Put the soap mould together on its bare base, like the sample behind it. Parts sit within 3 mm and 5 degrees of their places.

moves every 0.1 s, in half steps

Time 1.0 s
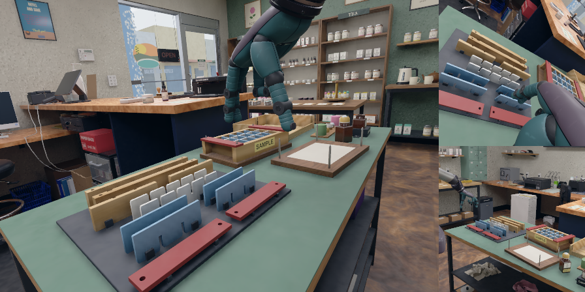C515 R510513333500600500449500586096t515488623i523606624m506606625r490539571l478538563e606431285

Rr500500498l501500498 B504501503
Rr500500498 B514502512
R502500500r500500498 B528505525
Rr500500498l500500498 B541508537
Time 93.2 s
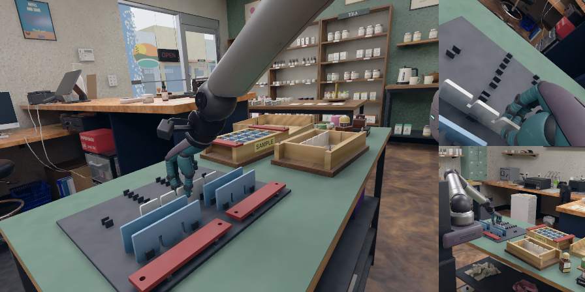C515 R473560380500600500426500568005t515537625i524557626m506558626r490540566l478539560e545454315

Rt500506500i500494500m500495500
Rt500502499i500499499m500494499
Rt500506498i499497499m500499499
Rt501511496i498495498m500498498r500500499l501500498
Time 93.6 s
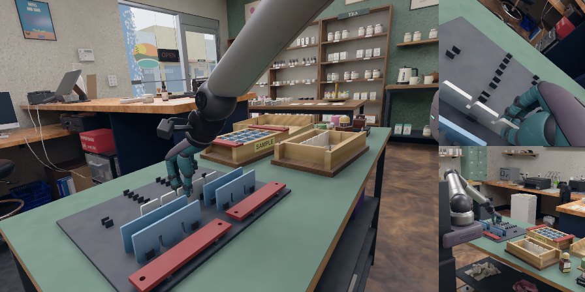C515 R473560380500600500426500568002t515538625i524555626m507555626r490540566l478539560e545454315

Rt501516494i498493497m499496497r500500497
Rt501516494i498492497m499494497l501500497
Rr500500497
Ri498491497r500500497l501500497
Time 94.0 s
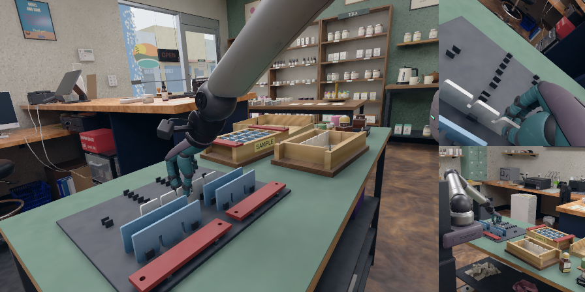C515 R473560380500600500426500568000t515540625i524555626m506555625r490540563l479539557e545454315

Rt502514495
R504496501r500500497l500500498
R505496503r500501497l500500498
hold
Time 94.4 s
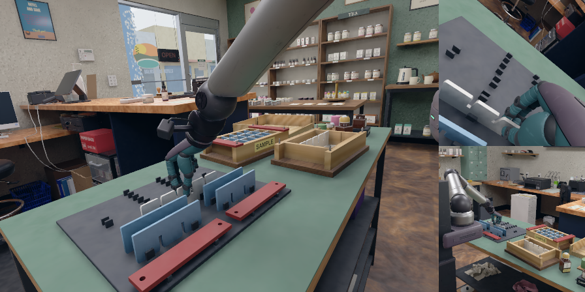C515 R473560380500600500426500568000t515540625i524555626m506555625r490540559l479540554e545454315

Rr500501498l500501498
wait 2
Rr500501499l501500502
Ri499494498
hold
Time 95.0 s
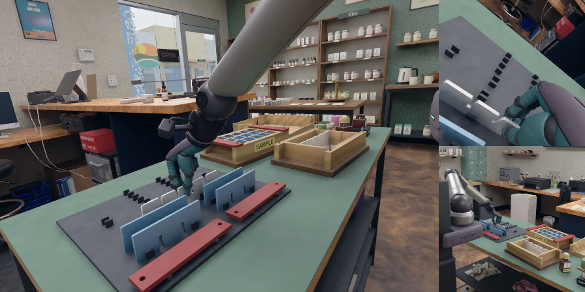C515 R473560380500600500426500568000t515540625i524555626m506555625r490542557l479540554e545453316

Rl501499501
Ri498493497l501499501
hold
hold
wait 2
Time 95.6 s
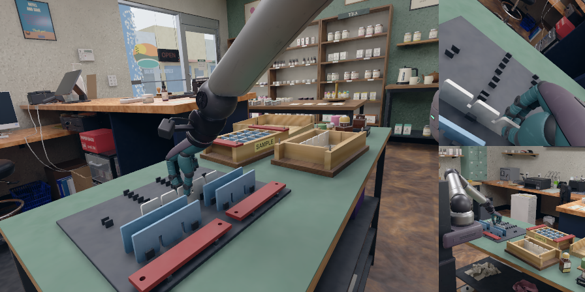C515 R473560380500600500426500568000t515540625i523555626m506555625r490542557l479539555e545453316

R502478500
R502456500
R502420500
R506392501
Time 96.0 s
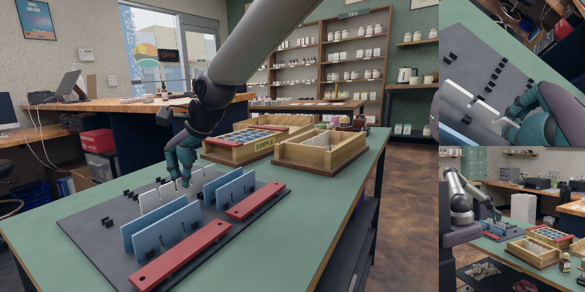C515 R473553380500600500426500568000t515540625i523555626m506555625r490542557l479539555e547451314

R517374508e545444475
R533372518e549434484
R565400538e547422509
R595436559500502500500
